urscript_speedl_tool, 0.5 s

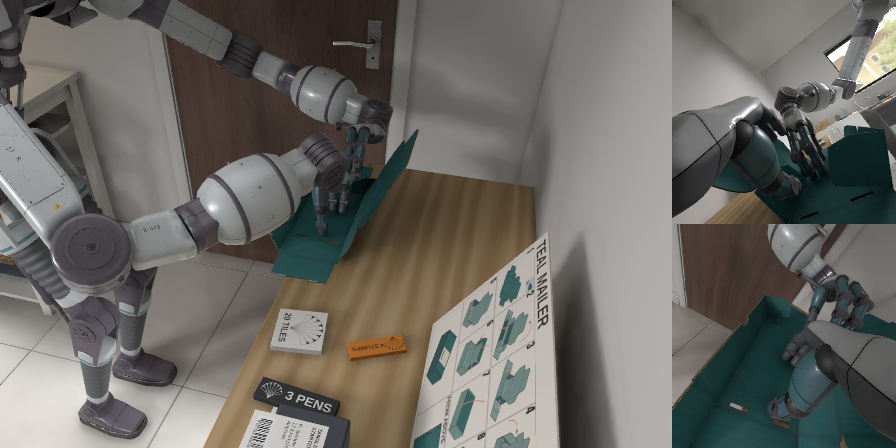R -2 770 1044, 0 100 0, 32 0 95, 75, tips 21 10 153, 30 106 154, 6 105 154. L 54 706 1139, -16 55 -82, 9 83 55, 81, tips 21 -7 153, 30 -108 155, 6 -108 155. Base. Camera 1593, 1 60 80, 100 -2 0

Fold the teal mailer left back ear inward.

speedl(in_tool([0.000, 0.000, 0.000, 0.00, 0.00, 0.00]), a=5) # right
rq_move(96) # right
set_thumb([0.000, 0.000, 0.000]) # right
set_index([0.000, 0.000, 0.000]) # right
set_middle([0.000, 0.000, 0.000]) # right
speedl(in_tool([0.004, 0.024, -0.022, 0.02, 0.00, 0.01]), a=5) # left
rq_move(86) # left
set_thumb([0.001, -0.002, 0.002]) # left
set_index([0.000, 0.000, 0.000]) # left
set_middle([0.000, 0.000, 0.000]) # left
set_base([0.000, 0.000, 0.000])
